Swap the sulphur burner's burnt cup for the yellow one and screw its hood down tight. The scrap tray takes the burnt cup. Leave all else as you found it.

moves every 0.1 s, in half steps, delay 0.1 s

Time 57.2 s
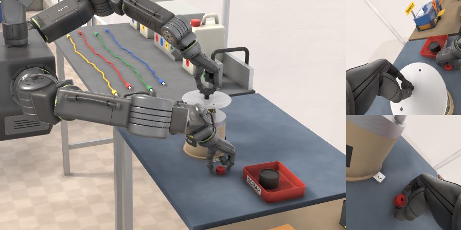C525 R538705611500600500592500538025t513513605i512566605m506536562r492534556l482533550e489632537 L528660647501600497401501513008t513475604i513447605m506462553r491464547l482465543e445603696

L496508500
L496508502
L496508502
L496506502
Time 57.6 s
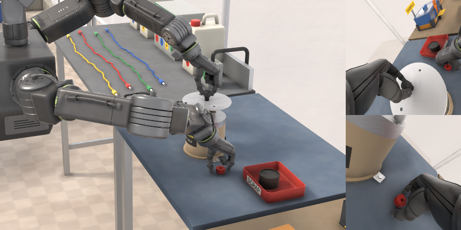C525 R538705611500600500593500538025t513513605i512566605m506536562r492534556l482533550e489632537 L528661647501600496401501512008t513475604i513447605m506462553r491464547l482465543e445604696

hold
hold
hold
hold
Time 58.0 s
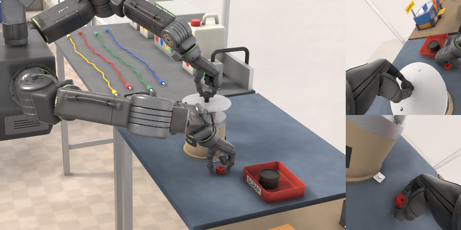C525 R538705611500600500593500538025t513513605i512566605m506536562r492534556l482533550e489632537 L528662647501600497401501512008t513475604i513447605m506462553r491464547l482465543e445604696

L498500502
L498504502
L498508502e502502494
L496510502
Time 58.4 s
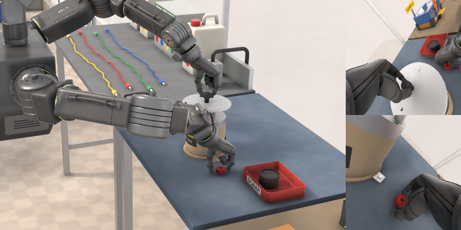C525 R538705611500600500593500538025t513513605i512566605m506536562r492534556l482533550e489632537 L528663647501600496401501512008t513475604i513447605m506462553r491464547l482465543e445604696

L496508500
hold
hold
hold
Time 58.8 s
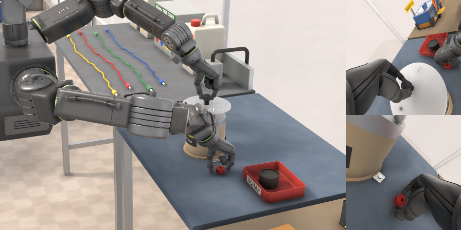C525 R538705611500600500593500538025t513513605i512566605m506536562r492534556l482533550e489632537 L528665647501600496401501512008t513475604i513447605m506462553r491464547l482465543e445604696

hold
R498500500t500505500i500495500 Lt500492498i502509497
R498502500500498498500t500511500i500489500 L496494502t500499500i500501500
Rt500503500i500497500 L496476502t500501500i500499500
Rt501509498i501492498m499500498r500500498l500500499 L494456506t500501500i500498500
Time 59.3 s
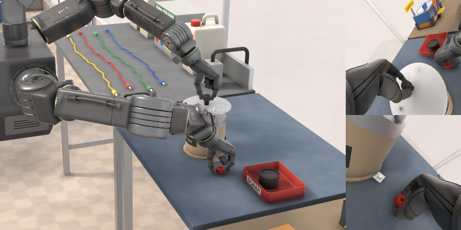C525 R538706611500600500593500538019t513517605i512562605m506536562r492534556l482533550e489632537 L528664647501600496401501512009t513476604i513446605m506462553r491464547l482465543e445604696

Rt500502500i500497500m499500500r500499500l500500501 L484440525t500502500i500498500
R496498502t500504500i500496500r500499500 L471436550t500503500i500498500
Rt499500500i500500501r500500501l500500501 L454456583502502500500t500509500i500492500m500501504r500500503l501502502e452476567
R496496502t500507498i501493498m500500499r500501499l500500499 L443478608t500509500i500491500m500501506r500501503l500501502e438482584
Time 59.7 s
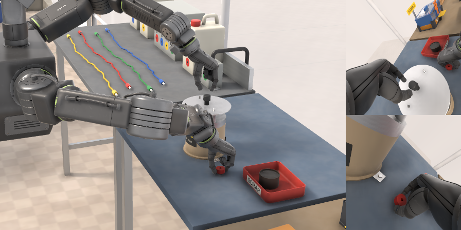C525 R538706610500600500592500539012t513522605i513557605m505536562r492533555l482533550e489632537 L526656651501600497401501512013t513478604i513443605m506462553r491464547l482465543e440600702

R498482502t501513496i502487496m500500497r500500497l500500498 L434496622504502500500m500502506r500502506l500502505
R498460502t502514496i502486495l501500498 L431504628m500500505r500501504l500501503
R498432502t502515496i502485496m500500497r500500498l501500498e492464493 L432506624504500502500m500500504r500500503l500500501
R496408500m500500497r500500498l501500498 L436508616r500500502l501501502
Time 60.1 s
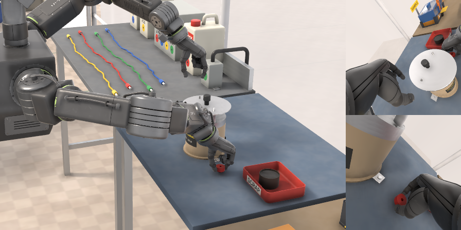C525 R538702611500600500592500539010t513523604i513555605m505536559r492533553l482533548e488630536 L516654670501600498401502513025t513486604i513435605m506464560r491466553l482467547e428599717

R498388500r500500498 L448506595e442512560
R498374502i502485495m500500497r500500498l500500498 L459504571502500502500r500500502
R495370508 L475502542l500500501
R493372518m500500497r500500498l500500498 L487502521r500500501
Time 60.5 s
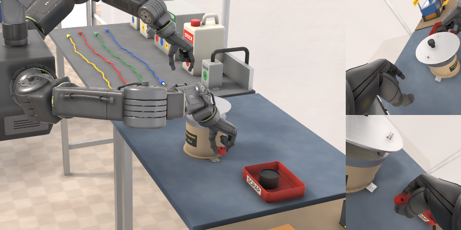C525 R538685611501600500592499538010t513523604i513555605m505536556r492533551l483533546e486622534 L508655685501600499401501513025t513487604i513435605m506464562r491466555l482468549e419601726

R489380539 Ll500499501
R486392563e511446549
R478414587t502516495m500501499r500501498l500501498e519446571
R475436601e522452586
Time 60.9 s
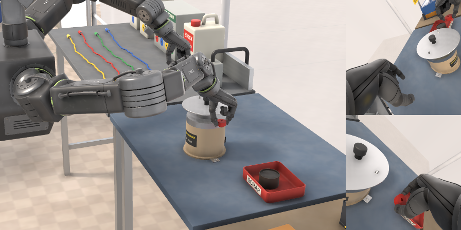C525 R537668616501600500592499538010t513523604i513555605m505536554r492533549l482533545e486617536 L507656687500600500401500513025t513487604i513435605m506464562r491466555l482467550e419601726

R475464599
R478488585
R484510555m500501499r499501499l500501499
R492522530
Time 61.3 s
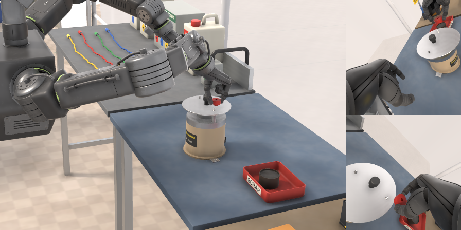C525 R533661633500600500592500538010t513523604i513555605m505537553r492534548l482534543e489610551 L507656687500600500401500513025t513487604i513435605m506464562r491466555l482467550e419601726

R495522510
hold
hold
hold
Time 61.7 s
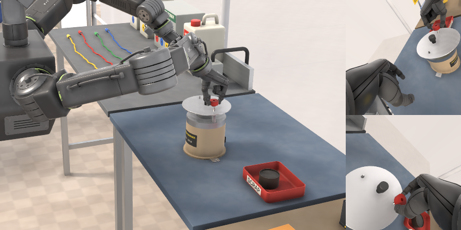C525 R533664635500600500592500538011t513523604i513555605m505538552r491535547l482535542e490611552 L507656687500600500401500513025t513487604i513435605m506464562r491466555l482467550e419601726

hold
R498498500
hold
hold
R498498498 L498498498
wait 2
R500500498
R502500498
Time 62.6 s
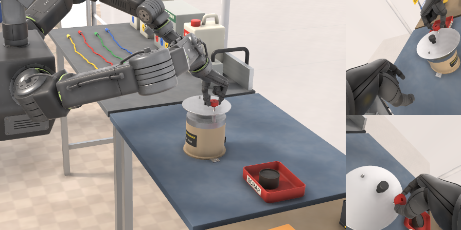C525 R533664635500600500592500539011t513523604i513555605m505538552r491535547l482535542e490611552 L508656687500600500401500513025t513487604i513435605m506464562r491466555l482467550e419601726

R502502498
R500504498
R498506500
R498508500
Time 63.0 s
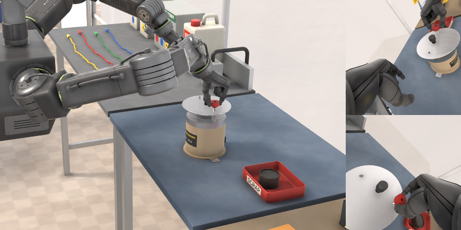C525 R533665634500600500592500538011t513523604i513555605m505538552r491535547l482535542e490612552 L508656687500600500401500513025t513487604i513435605m506464562r491466555l482467550e419601726

R498510500
R498510500
R498508500500520500500
R496504498500554500500e503480542
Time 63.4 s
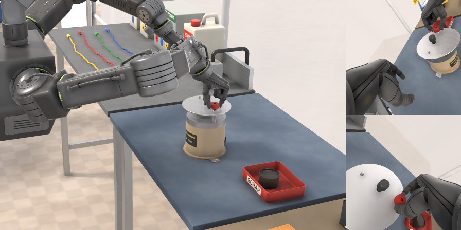C525 R533666635500600500593500537011t513523604i513555605m505538552r491535547l482535542e491612553 L508656687500600500401500513025t513487604i513435605m506464562r491466555l482467550e419601726

R496502500500584500500e497450576
R496500500500604500500e485424607 L498500500
R496500498498612500500e474414629
R498500498498616500500t502514496r500501500e463420642
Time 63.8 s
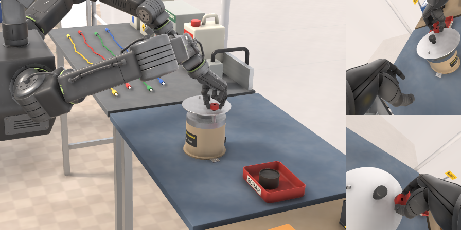C525 R533667635499600500599501487011t513524604i513556605m505538552r491535547l482535542e489603566 L508656686500600500401500513025t513487604i513435605m506464562r491466555l482467550e419601726

R498498498498598498500e464440626
R498498498498564498500
hold
hold
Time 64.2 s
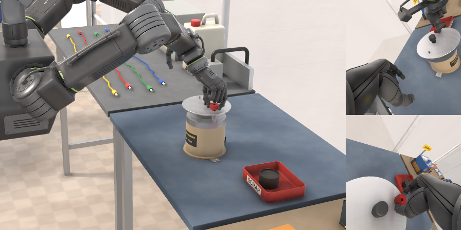C525 R533667635500600500586500448011t513523604i513555605m505538552r491536547l482535542e485595580 L507656687500600500401500513025t513487604i513435605m506464562r491466555l482467550e419601726

hold
hold
R498498498t502512497i501489497
Rt500504499i500496499
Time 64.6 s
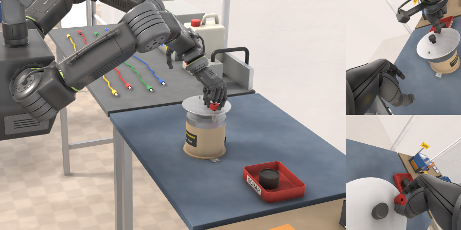C525 R533667635500600499584500446011t513523604i513555605m505538552r491536547l482535542e484595582 L508656687500600500401500513025t513487604i513435605m506464562r491466555l482467550e419601726

R498500498t500499500i500501500
R498504500500494500500t500499500i500501500
R496504500500464500500t500498500i500502500
R496502500500430500500t500498500i500502500e500496444
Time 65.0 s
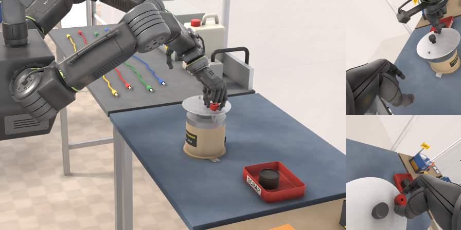C525 R533667635500600499587500450014t513521604i513557605m505538552r491536547l482535542e484595581 L508656687500600500401500513025t513487604i513435605m506464562r491466555l482467550e419601726

R496500498502404500500t500494500i500506500m500500502r500499501l500500501e510512408
R496498498502392500500t500489500i500513500m500499505r500498503l501498502e524546383
R496498498502386500500t500484500i500516500m500498506r500499505l500499503e530574372
R500498496502392498500t500484500i500515500m500499506r500499504l500499505
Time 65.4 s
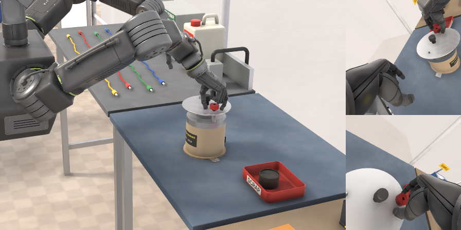C525 R532667635499600499600501496025t513514604i513566605m505537555r492534549l482534544e486596570 L507656687500600500401500513025t513487604i513435605m506464562r491466555l482467550e419601726

R502498496502420498500t500489500m500500505l500499504
Rm500500504r500500502
Rl501499502
Rr500500502
